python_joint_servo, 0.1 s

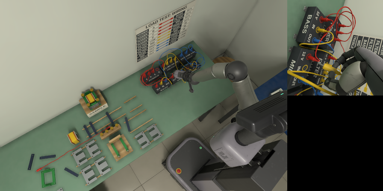R joints 140 0 4 116 29 24 -79, 540 -184 157, 27 -58 -77, 83 54 -12, 2, tips 15 27 90, 16 46 92, 5 38 53, -8 36 47. Torso joints 797. Base. Camera 223 450 1329, 29 -28 -92, -68 -73 1
arm.servo_j([2.448, 0.006, 0.062, 2.021, 0.505, 0.427, -1.384])
arm.gripper.move(0.002)
arm.move_thumb(0.015, 0.027, 0.090)
arm.move_index(0.016, 0.046, 0.092)
arm.move_middle(0.005, 0.038, 0.053)
arm.move_ring(-0.008, 0.036, 0.047)
torso.move(0.797)
base.move(0.000, 0.000, 0.000)

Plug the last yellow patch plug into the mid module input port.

arm.servo_j([2.357, -0.085, 0.029, 1.964, 0.619, 0.632, -1.353])
arm.gripper.move(0.000)
arm.move_thumb(0.016, 0.032, 0.088)
arm.move_index(0.016, 0.042, 0.090)
